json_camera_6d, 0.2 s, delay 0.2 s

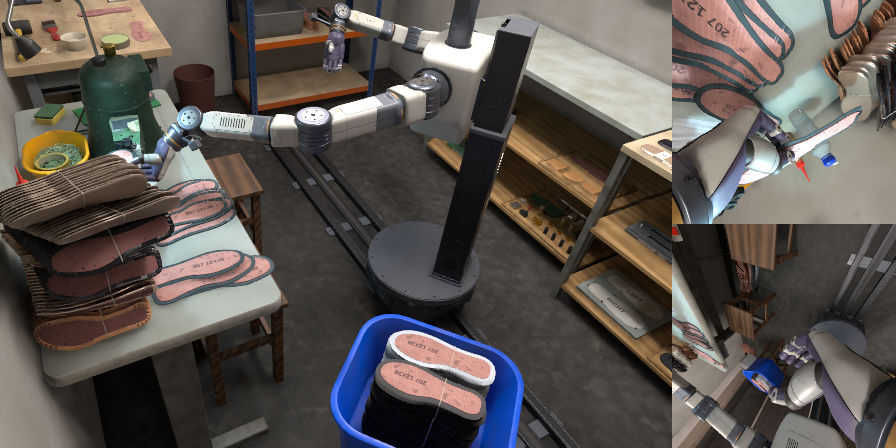R -27 -608 1907, -4 64 -77, -20 75 63, 47, tips 15 15 124, 21 77 125, 5 77 125, -12 78 122, -27 80 109. L -547 -133 1329, -88 22 -42, 5 -83 -55, 0, tips 15 -35 124, 21 -50 125, 4 -51 124, -13 -47 121, -28 -49 109. Base. Camera 1706, 6 -76 -65
{"right": {"position": [-0.027, -0.608, 1.907], "rotation": [-0.980, -0.175, -0.098, -0.197, 0.752, 0.629], "gripper": 0.047, "thumb": [0.015, 0.015, 0.124], "index": [0.021, 0.077, 0.125], "middle": [0.005, 0.077, 0.125], "ring": [-0.012, 0.078, 0.122], "little": [-0.027, 0.080, 0.109]}, "left": {"position": [-0.547, -0.133, 1.329], "rotation": [0.466, 0.507, -0.725, 0.053, -0.834, -0.549], "gripper": 0.000, "thumb": [0.015, -0.035, 0.124], "index": [0.021, -0.050, 0.125], "middle": [0.004, -0.051, 0.124], "ring": [-0.013, -0.047, 0.121], "little": [-0.028, -0.049, 0.109]}, "base": [0.000, 0.000, 0.000]}

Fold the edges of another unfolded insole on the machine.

{"right": {"position": [-0.027, -0.608, 1.907], "rotation": [-0.980, -0.175, -0.098, -0.197, 0.752, 0.629], "gripper": 0.047, "thumb": [0.015, 0.015, 0.124], "index": [0.021, 0.077, 0.125], "middle": [0.005, 0.078, 0.125], "ring": [-0.013, 0.078, 0.121], "little": [-0.027, 0.080, 0.109]}, "left": {"position": [-0.534, -0.137, 1.334], "rotation": [0.509, 0.494, -0.705, 0.046, -0.834, -0.550], "gripper": 0.000, "thumb": [0.016, -0.047, 0.120], "index": [0.020, -0.039, 0.121], "middle": [0.004, -0.051, 0.124], "ring": [-0.012, -0.045, 0.120], "little": [-0.027, -0.049, 0.109]}, "base": [0.000, 0.000, 0.000]}
